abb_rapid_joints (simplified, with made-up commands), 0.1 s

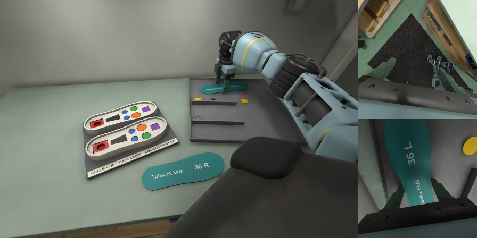R joints 108 60 -70 45 -100 93 101, 542 -644 19, 0 1 -100, -88 48 0, 70. L joints 38 121 14 99 125 -106 15, 359 480 320, 0 0 -100, 0 -100 0, 110. Torso joints 376. Base. Head -41 44. Camera 187 -55 422, 54 -48 -69, -66 -75 0
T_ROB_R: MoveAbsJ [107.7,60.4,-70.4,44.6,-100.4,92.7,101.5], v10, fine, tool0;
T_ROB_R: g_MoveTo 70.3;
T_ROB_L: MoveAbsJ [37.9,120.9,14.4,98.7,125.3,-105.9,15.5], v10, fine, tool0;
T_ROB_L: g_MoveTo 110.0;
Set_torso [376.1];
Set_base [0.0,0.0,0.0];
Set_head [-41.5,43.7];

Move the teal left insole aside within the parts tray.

T_ROB_R: MoveAbsJ [107.8,60.4,-70.4,44.7,-100.5,92.8,101.5], v10, fine, tool0;
T_ROB_R: g_MoveTo 82.4;
